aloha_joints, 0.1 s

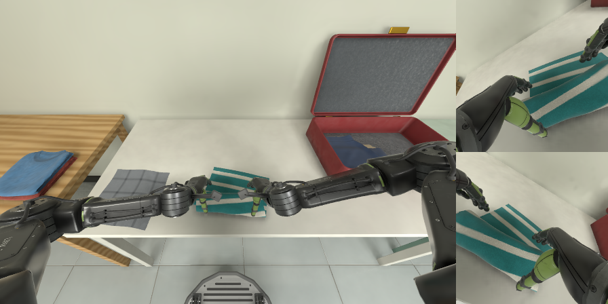R joints 85 39 -121 126 22 -64 116, 404 -90 61, 0 20 -98, 100 -1 0, 96, tips 15 -11 123, 21 105 124, 4 105 125, -13 106 122, -28 103 103. L joints 52 43 -85 124 15 -73 91, 415 81 58, 6 -20 -98, -100 1 -6, 96, tips 15 9 124, 21 -103 125, 4 -103 125, -12 -104 121, -27 -101 104. Torso joints 415. Base. Head 0 46. Camera 103 0 625, 69 0 -72, 0 -100 0
[0.904, 0.750, -1.483, 2.166, 0.266, -1.274, 1.582, 1.00, 0.015, 0.009, 0.124, 0.021, -0.103, 0.125, 0.004, -0.103, 0.125, -0.012, -0.104, 0.121, -0.027, -0.101, 0.104, 1.482, 0.686, -2.116, 2.196, 0.386, -1.115, 2.033, 1.00, 0.015, -0.011, 0.123, 0.021, 0.105, 0.124, 0.004, 0.105, 0.125, -0.013, 0.106, 0.122, -0.028, 0.103, 0.103, 0.415, 0.000, 0.000, 0.000, 0.001, 0.801]

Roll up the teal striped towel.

[0.860, 0.746, -1.502, 2.145, 0.171, -1.246, 1.606, 1.00, 0.015, 0.010, 0.124, 0.021, -0.104, 0.125, 0.004, -0.105, 0.125, -0.013, -0.105, 0.122, -0.028, -0.104, 0.102, 1.463, 0.671, -2.137, 2.168, 0.363, -1.096, 2.053, 1.00, 0.016, -0.011, 0.123, 0.021, 0.104, 0.124, 0.005, 0.105, 0.125, -0.013, 0.106, 0.122, -0.028, 0.104, 0.102, 0.414, 0.000, 0.000, 0.000, 0.001, 0.799]
